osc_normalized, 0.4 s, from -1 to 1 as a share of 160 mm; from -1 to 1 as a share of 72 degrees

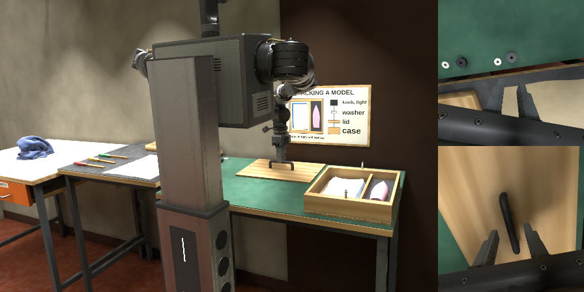R 566 15 62, 0 0 -100, 100 9 0, 44. L 414 386 174, 0 0 -100, -96 29 0, 22. Base. Camera -929 -704 535, 79 57 -23, 57 -82 -7

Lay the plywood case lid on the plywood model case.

[0.000, 0.008, -0.163, 0.000, 0.000, 0.000, 0.21, 0.000, 0.000, 0.000, 0.000, 0.000, 0.000, 0.60, 0.000, 0.000, 0.000]
